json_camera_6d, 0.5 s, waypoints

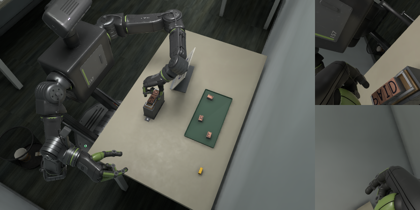R -119 191 806, 87 -6 48, 38 70 -61, 30, tips 15 14 125, 16 75 125, 6 44 74, -10 41 66, -21 39 59. L -26 -41 1133, -9 80 60, 94 27 -22, 29, tips 15 -16 124, 15 -78 126, 6 -43 71, -10 -41 62, -22 -40 56. Base. Camera 1079, -3 -52 -85
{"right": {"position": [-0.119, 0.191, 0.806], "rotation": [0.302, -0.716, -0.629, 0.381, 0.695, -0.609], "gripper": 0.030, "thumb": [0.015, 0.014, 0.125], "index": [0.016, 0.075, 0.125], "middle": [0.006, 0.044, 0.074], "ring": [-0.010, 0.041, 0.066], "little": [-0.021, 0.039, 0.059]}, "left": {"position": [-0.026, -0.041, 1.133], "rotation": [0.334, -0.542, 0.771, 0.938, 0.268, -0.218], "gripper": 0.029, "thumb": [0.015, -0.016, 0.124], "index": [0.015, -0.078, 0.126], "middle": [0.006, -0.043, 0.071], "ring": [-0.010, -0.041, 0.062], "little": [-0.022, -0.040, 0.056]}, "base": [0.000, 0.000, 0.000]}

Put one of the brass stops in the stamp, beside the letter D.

{"right": {"position": [-0.032, 0.203, 0.866], "rotation": [0.566, -0.583, -0.583, 0.169, 0.774, -0.610], "gripper": 0.029, "thumb": [0.015, 0.016, 0.125], "index": [0.015, 0.077, 0.125], "middle": [0.006, 0.044, 0.074], "ring": [-0.010, 0.040, 0.066], "little": [-0.021, 0.039, 0.059]}, "left": {"position": [0.016, -0.098, 1.130], "rotation": [-0.259, -0.538, 0.802, 0.961, -0.231, 0.155], "gripper": 0.029, "thumb": [0.015, -0.016, 0.124], "index": [0.015, -0.078, 0.125], "middle": [0.006, -0.043, 0.073], "ring": [-0.010, -0.040, 0.065], "little": [-0.022, -0.040, 0.058]}, "base": [0.000, 0.000, 0.000]}
